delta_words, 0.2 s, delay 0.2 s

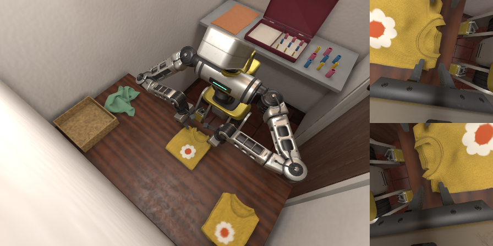R 58 939 548, 32 94 -13, -62 10 -78, 36. L 174 938 457, -19 94 28, 64 -10 76, 36. Base. Camera 1811, 3 86 51, 100 -3 0

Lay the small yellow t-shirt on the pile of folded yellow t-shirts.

R left 21 up 34 near 19 tipleft 2 open 10 L left 15 up 34 near 26 tipnear 2 tipright 1 open 10 B500500500
